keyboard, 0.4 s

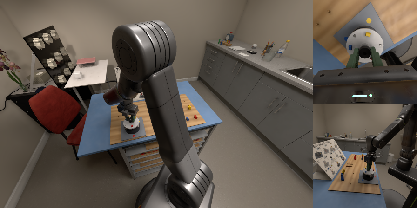R -164 567 463, 0 100 0, 96 0 -29, 29. Base. Head 31 43. Camera 675, 0 68 73, 100 0 0

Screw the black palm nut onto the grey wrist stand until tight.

> i1 e51 x28
